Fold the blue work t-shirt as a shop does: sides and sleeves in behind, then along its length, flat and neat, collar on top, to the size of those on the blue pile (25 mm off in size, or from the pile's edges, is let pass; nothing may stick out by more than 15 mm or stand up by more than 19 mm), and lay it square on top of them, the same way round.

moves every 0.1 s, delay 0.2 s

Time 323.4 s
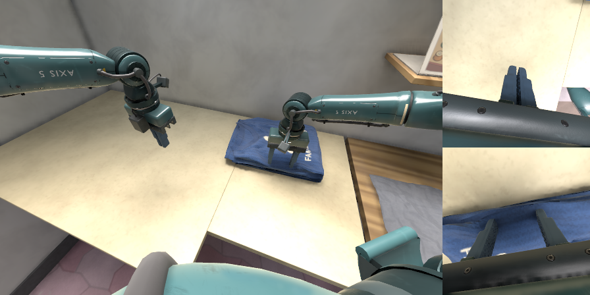C542 R548616354500600500403500525062e604540308 L457586344507599512586500449002e407518280 E482542

hold
hold
hold
R501501500500500500515
hold
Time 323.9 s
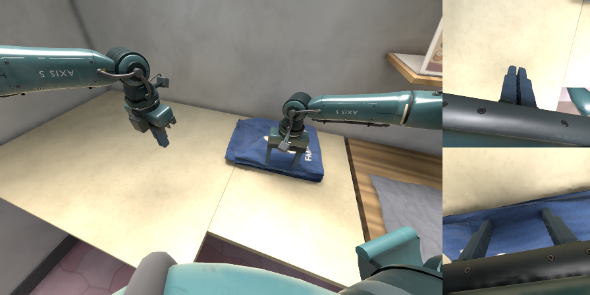C542 R548616354500600500403500525076e604540308 L457586344507599512586500449002e407518280 E482542

hold
hold
R499500500500500500515
hold
R500500500
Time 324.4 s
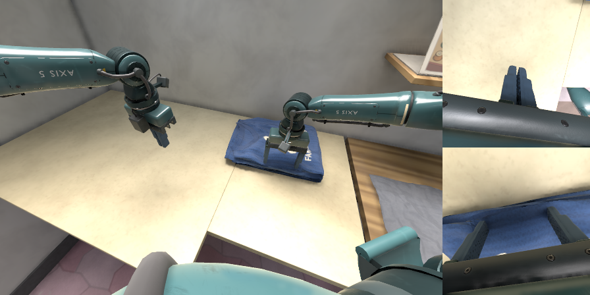C542 R548616354500600500403500525091e604540308 L457586344507599512586500449002e407518280 E482542

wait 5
R500500500
R500497500
R500494500
R500490500
R500485500e500492499
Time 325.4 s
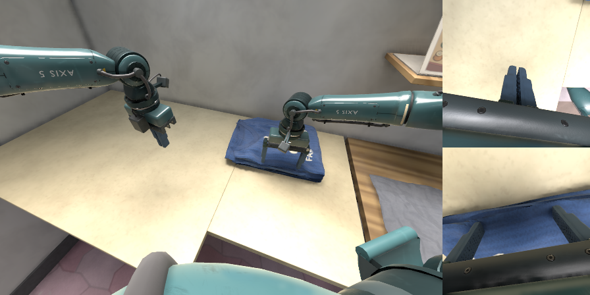C542 R548615354500600500403500525106e604540308 L457586344507599512586500449002e407518280 E482542

R500480500
R500479500
R500482500
R500486501
R500490500
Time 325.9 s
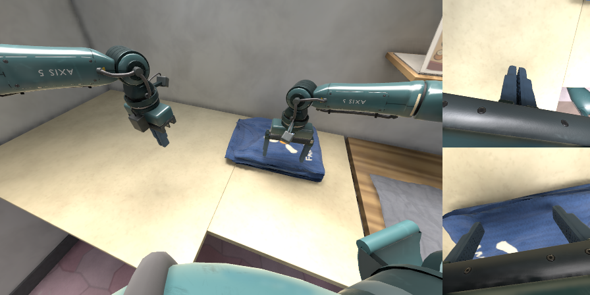C542 R548607354500600500403500525106e605536307 L457586344507599512586500449002e408517280 E482542

R500493500
hold
hold
hold
R501498499
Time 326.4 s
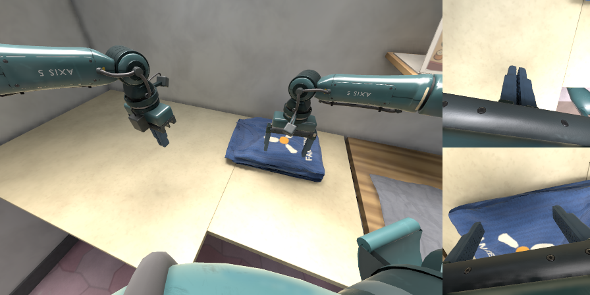C542 R548601354500600500403500525106e605535306 L457586344507599512586500449002e408518280 E482542

R502497497
R505495493
R508492490
R511489486500501500500
R514487483
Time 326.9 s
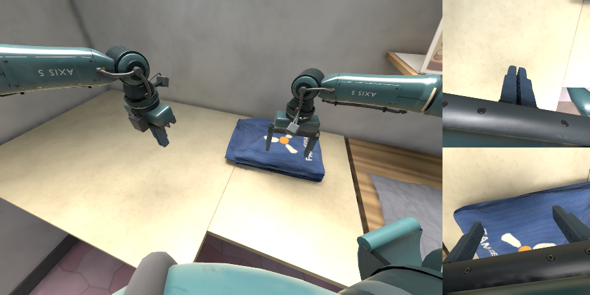C542 R550600352500600500403500525106e607535305 L457586344507599512586500449002e408517280 E482542

R517485479
R519485475499501500500
R521485471
R523486468500501500500
R523490466500501500500
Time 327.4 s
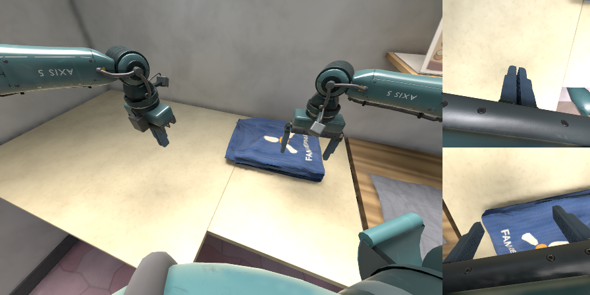C542 R558592341500600500404500526106e615537295 L457586344507599512586500449002e407518280 E482542

R523493465500502500500
R523494465499503500500
R523495464
R522495463499502500500
R522496463500503500500e505522456
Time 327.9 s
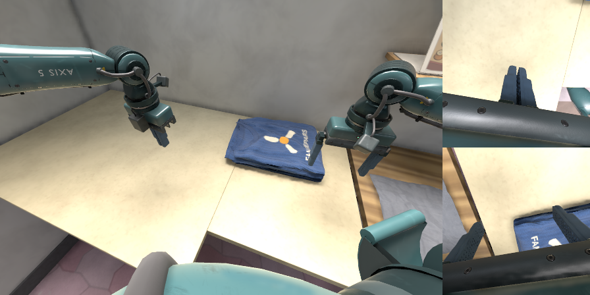C542 R571587323500600500404499529106e625545275 L457586344507599512586500449002e407518280 E482542

R521497465e502518457
R519498468499502500500e501510458
R516499471499502499500e499503462
R513498475499502499500e499499465
R511499480e498495471
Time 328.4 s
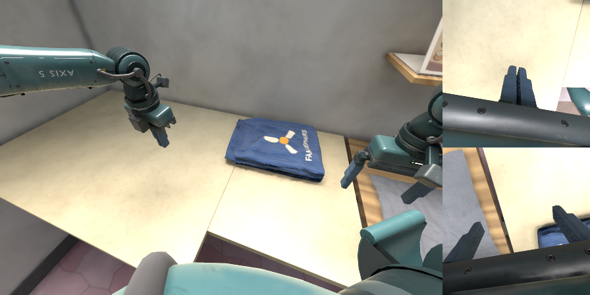C542 R582586305499600500406499533106e628554251 L457586344507599512586500449002e407518280 E482542

R509500485499501500500e498495475
R506500490500501500500e498494481
R503500493e498493488
hold
R501500500
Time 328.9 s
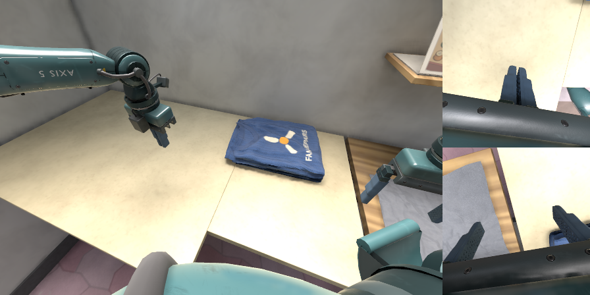C542 R587586296500600500406500535106e627552236 L457586344507599512586500449002e407518280 E482542

hold
R500500500
E498500
E481500
E452500
E418500
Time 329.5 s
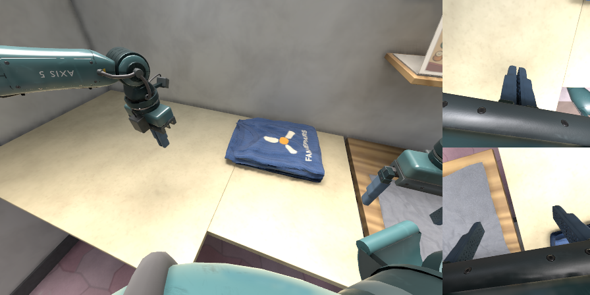C542 R587586296500600500406500535106e627552235 L457586344507599512586500449002e407518280 E482542

E393500
E385500
E396500
E426500
hold
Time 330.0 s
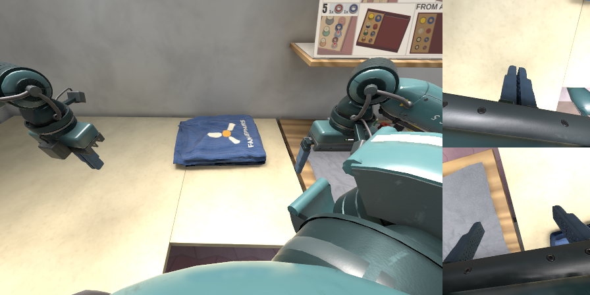C542 R553586325500600500400500495106e614552285 L415586318502599514599500487002e394518239 E459542

hold
hold
hold
hold
hold
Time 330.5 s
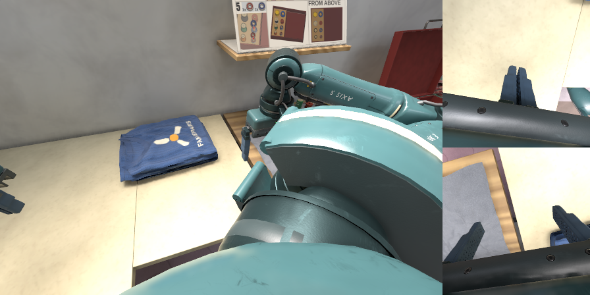C542 R527586336500600500405500470106e596552312 L394586294498599514599500513002e395518212 E444542

hold
L501500502
L502500504501499498500
L504501507501497497500
L505502510502496496505
L507502515503496494500
L508502518503495492506
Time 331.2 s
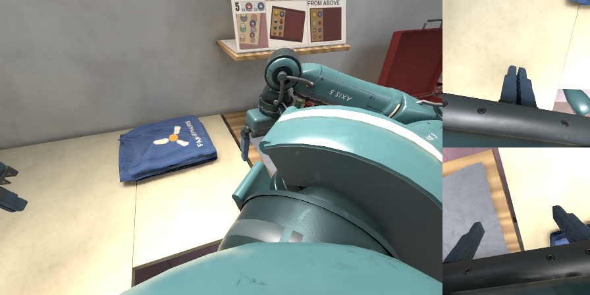C542 R527586336500600500405500470106e596552312 L396587296500599515599497516002e395519213 E444542

L510504521503493491500
L512505524504491490500
L513506527505490488500
L514507528506490486505
L514508529506489486500
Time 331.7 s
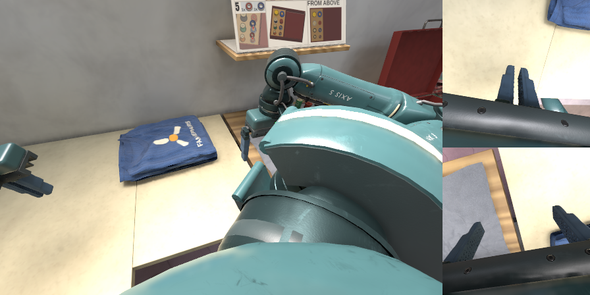C542 R527586336500600500405500470106e595552312 L401589307514597522594480527008e396524220 E444542

L513508528506488486503
L513508526506489486500
L512509524506489486503
L511509523506489486500
L511510522506488486503
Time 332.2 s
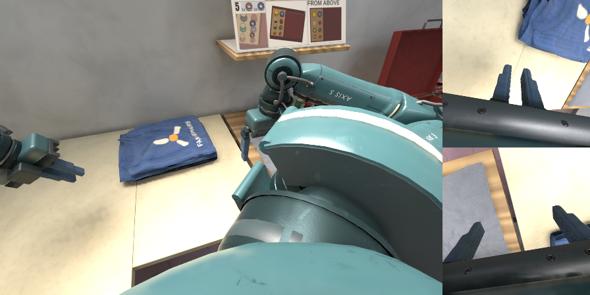C542 R527586336500600500405500470106e595552312 L408593321532587537578454542019e399535227 E444542

L511510521506488486500
L510510519507489486503
L508511517507489486500
L508511516506489486500
L508512514504491489500
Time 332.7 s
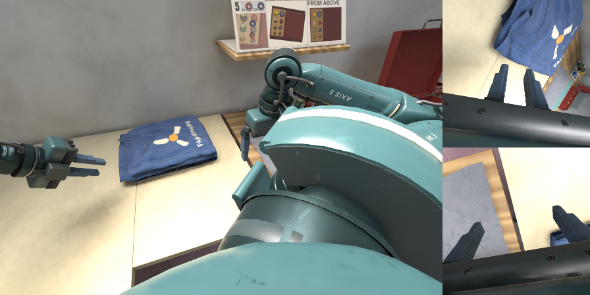C542 R527586336500600500405500470106e595552312 L413599332544572554553431549025e400547229 E444542

L507512512503494492500
L506513509
L505514507
L504512506
L504511504
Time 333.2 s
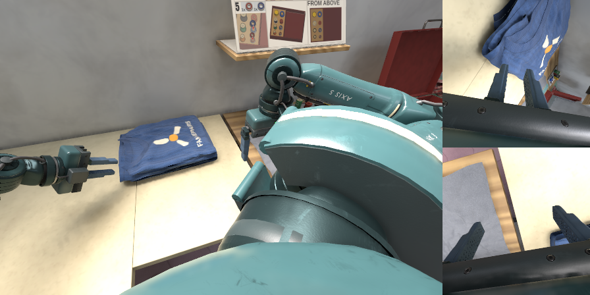C542 R527586336500600500405500470106e596552312 L417605339547562563536421550025e403557231 E444542

L502509503
L501508502
L501505501
hold
L500501500
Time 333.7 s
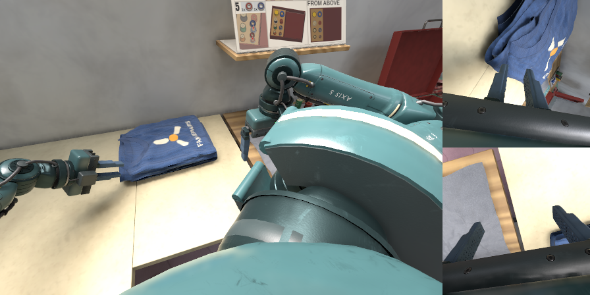C542 R527586336500600500405500470106e595552312 L418611341547562563537421550025e406560234 E444542

hold
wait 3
L501501501
L501503501
L501505501
L501505501
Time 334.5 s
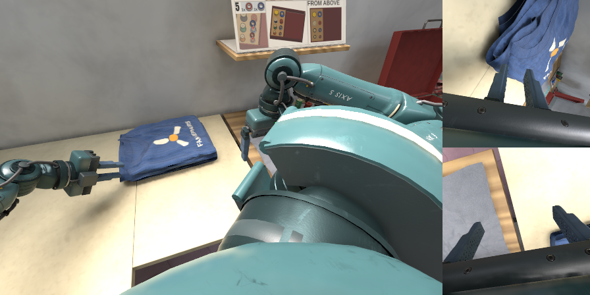C542 R527586336500600500405500470106e596552312 L419611341547562563537421550025e407561234 E444542

L502506502501499500500
L502507502
L502507502
L501506502
L501506502
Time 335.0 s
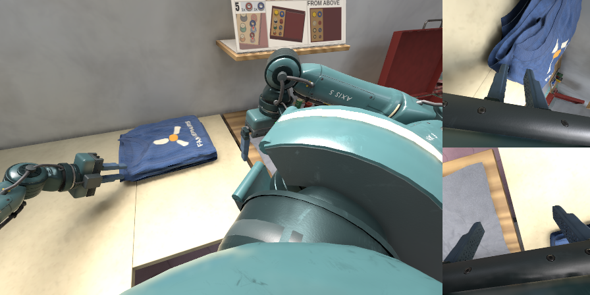C542 R527586336500600500405500470106e595552312 L419614342546561564536421549025e408563235 E444542

L501505502
L502504502
L502503501
L500503501
hold
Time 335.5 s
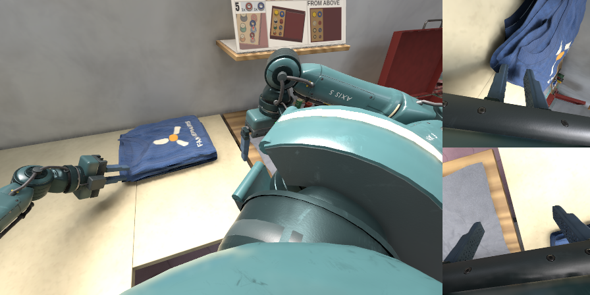C542 R527586336500600500405500470106e596552312 L420617343546561564536421549025e410564237 E444542

L500500500
hold
hold
L500500501
L501500501500500500503
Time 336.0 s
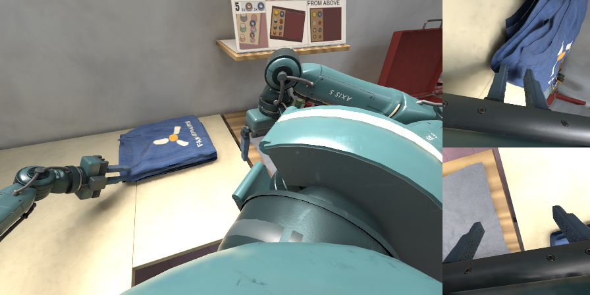C542 R527586336500600500405500470106e595552312 L420618343546561564536421549025e411565237 E444542

L502500502
L502500502499500500503
L503499503
L504498504
L504499504500501499500
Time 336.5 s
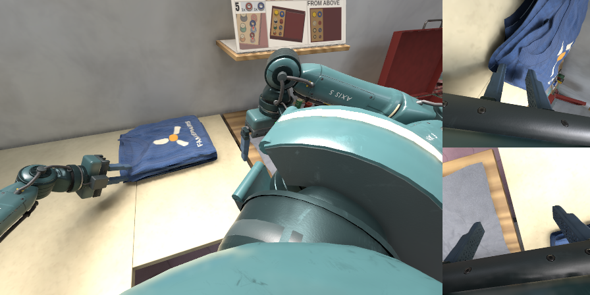C542 R527586336500600500405500470106e596552312 L421618344546562564536421550031e412565238 E444542

L504499504500501499504
L504499503500500500500
L504498504
L503498504
L504498504
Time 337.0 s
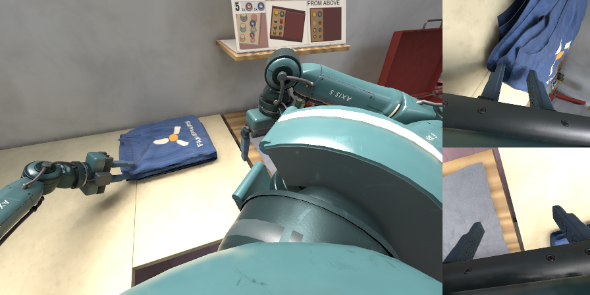C542 R527586336500600500405500470106e595552312 L423617346547562563536421550035e414564240 E444542

L504498503
L504497503
L504498503
L503498502
L502499501
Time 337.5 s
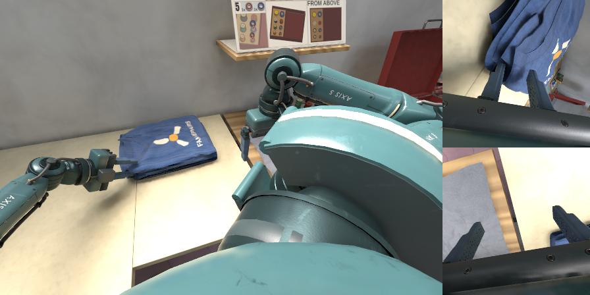C542 R527586336500600500405500470106e596552312 L425615347547562563536421550035e415564242 E444542

L500499501
hold
hold
hold
L501499500
L502498500500500500497
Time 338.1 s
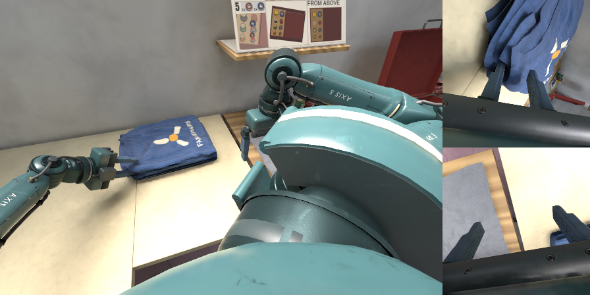C542 R527586336500600500405500470106e595552312 L425615348547562563536421550035e416563242 E444542

L501498500
L500498499
L499498499500500500496
L499498499501500500490
L500498499
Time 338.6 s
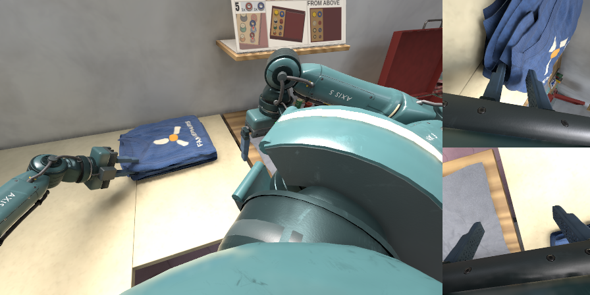C542 R527586336500600500405500470106e595552312 L426614348547562563536421550028e415563242 E444542

L500499499500500500492
L499499499
L499500499500500500495
L499501499
L499502499500500500497
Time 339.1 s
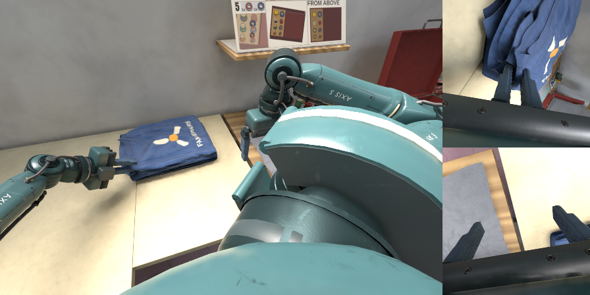C542 R527586336500600500405500470106e595552312 L426613347547561564536421550010e414562241 E444542

hold
L499501499
hold
hold
L500500500500500500490
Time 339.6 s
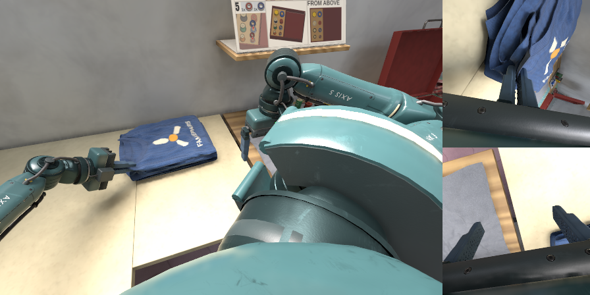C542 R527586336500600500405500470106e595552312 L425614347547561564536421550005e414563240 E444542

hold
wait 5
L499500499
L498500499
L497499499
L497499499
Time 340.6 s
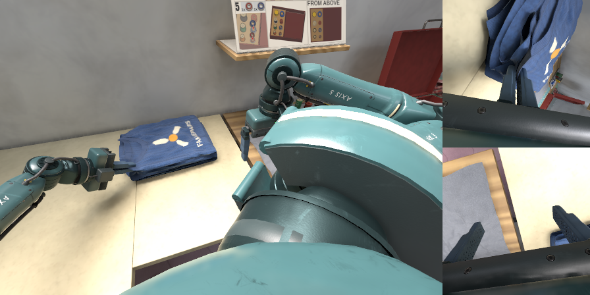C542 R527586336500600500405500470106e595552312 L425614347547561564536421550004e413563240 E444542

L496499498
L496499498
L496499498
L496499498
L496499498
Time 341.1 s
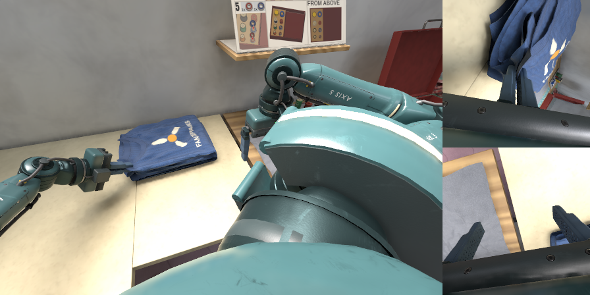C542 R527586336500600500405500470106e596552312 L423613346547561564536421549004e413563239 E444542

L496499498
hold
L498499499
L498500499
hold
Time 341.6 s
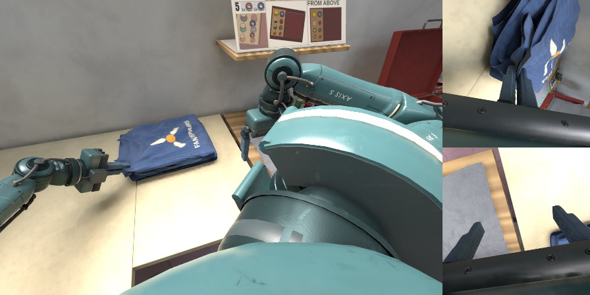C542 R527586336500600500405500470106e595552312 L422613345547561564536421549004e412562239 E444542

hold
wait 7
L499500500
L498501500
L498502499
L498503499
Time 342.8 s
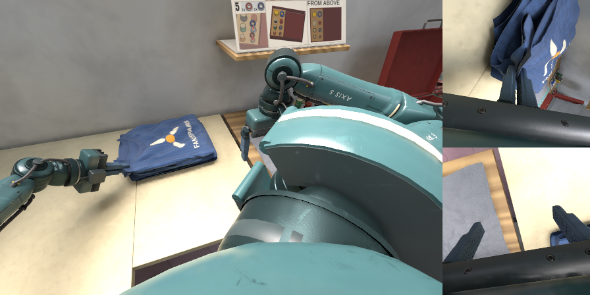C542 R527586336500600500405500470106e595552312 L421613345547561564536421550004e412562239 E444542

L498503499
L499502499500501500510
L499501500500501500506
L500499501500500500509
L502498502
